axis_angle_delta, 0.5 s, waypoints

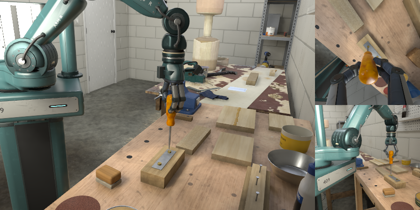R 290 412 185, 0 0 -100, 99 12 0, 19, tips 0 -17 122, 10 18 122, -10 15 122. Camera 890 146 417, -88 33 -33, 34 94 3

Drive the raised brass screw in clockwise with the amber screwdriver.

position: 0.4 -0.1 0.1; rotation: 0.00 0.00 1.00 66.4; gripper: 0.4; thumb: 0.0 2.3 -1.0; index: 0.0 -2.3 -1.0; middle: 0.0 -1.7 -0.7
